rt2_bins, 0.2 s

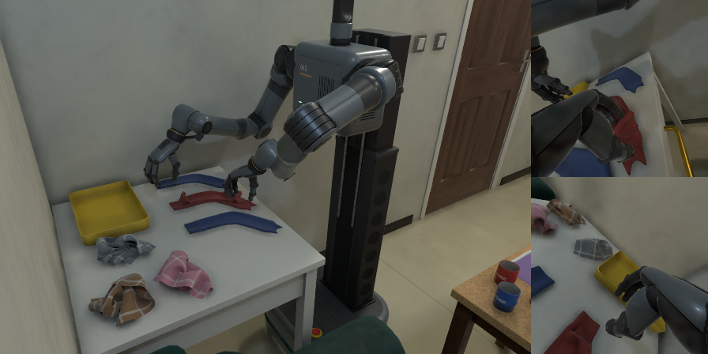R 567 -217 886, 1 0 -100, 99 15 1, 44, tips 17 16 124, 26 76 124, 6 77 124, -15 77 121. L 337 -108 820, 4 -5 -100, -50 87 -7, 49, tips 17 -14 124, 27 -79 125, 6 -80 125, -16 -80 121. Base. Camera 859 927 1477, -45 -77 -46, -86 51 0

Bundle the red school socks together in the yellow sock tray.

0 128 128 128 128 128 128 139 128 128 128 128 128 128 128 128 128 128 128 128 128 128 125 128 128 128 123 128 128 128 128 128 128 128 128 128 128 128 128 128 128 128
